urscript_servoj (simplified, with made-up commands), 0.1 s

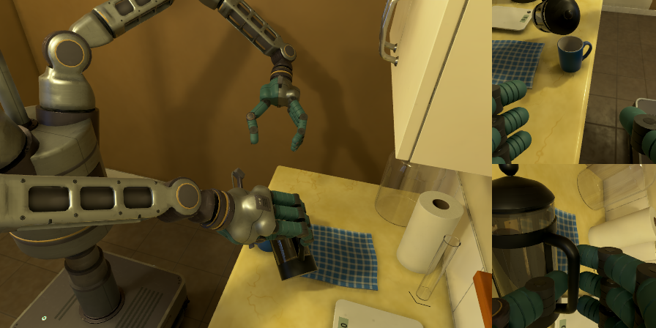R joints 44 61 52 108 53 -13 -103, 850 -40 214, 61 55 -58, 69 1 73, 8, tips 0 -20 232, 37 11 234, 0 16 234, -37 15 234. L joints 51 48 24 81 16 66 -32, 697 361 215, 14 -80 -59, -98 -18 0, 117, tips 0 74 232, 37 -71 235, 0 -71 235, -37 -71 235. Torso joints 260. Camera 915 -652 855, -25 77 -59, 95 31 1
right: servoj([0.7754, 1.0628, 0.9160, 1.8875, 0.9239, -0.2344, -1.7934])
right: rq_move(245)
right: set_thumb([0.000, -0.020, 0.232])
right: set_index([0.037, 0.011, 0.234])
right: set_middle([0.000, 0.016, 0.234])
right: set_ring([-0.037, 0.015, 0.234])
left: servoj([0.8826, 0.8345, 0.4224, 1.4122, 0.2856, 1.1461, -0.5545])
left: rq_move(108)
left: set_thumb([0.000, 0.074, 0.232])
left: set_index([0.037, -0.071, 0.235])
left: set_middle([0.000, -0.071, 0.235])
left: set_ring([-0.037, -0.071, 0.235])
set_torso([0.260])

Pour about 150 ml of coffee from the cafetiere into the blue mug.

right: servoj([0.7742, 1.0573, 0.9147, 1.8895, 0.9287, -0.2321, -1.7921])
right: rq_move(255)
right: set_thumb([0.000, -0.003, 0.224])
right: set_index([0.037, 0.007, 0.232])
right: set_middle([0.000, 0.008, 0.230])
right: set_ring([-0.037, 0.005, 0.229])
left: rq_move(107)
